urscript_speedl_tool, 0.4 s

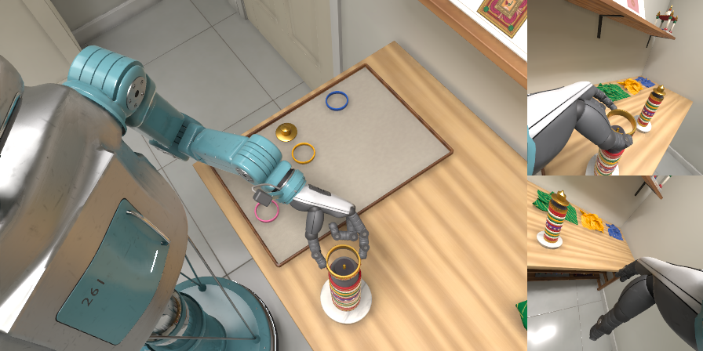R -98 814 -210, 0 100 0, 97 0 -24, 96, tips 15 -12 123, 21 106 124, 4 106 125. L 5 847 283, 15 60 -79, -98 0 -18, 36, tips 15 -11 124, 15 -81 125, 7 -44 66. Base. Camera 1119, -14 87 47, 99 15 0

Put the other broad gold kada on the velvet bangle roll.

speedl(in_tool([0.000, 0.000, 0.000, 0.00, 0.00, 0.00]), a=5) # right
rq_move(0) # right
set_thumb([0.000, 0.000, 0.000]) # right
set_index([0.000, 0.000, 0.000]) # right
set_middle([0.000, 0.000, 0.000]) # right
speedl(in_tool([-0.010, -0.002, 0.008, 0.00, 0.00, 0.00]), a=5) # left
rq_move(198) # left
set_thumb([0.000, 0.000, 0.000]) # left
set_index([0.000, 0.000, 0.000]) # left
set_middle([0.000, 0.000, 0.000]) # left
set_base([0.000, 0.000, 0.000])
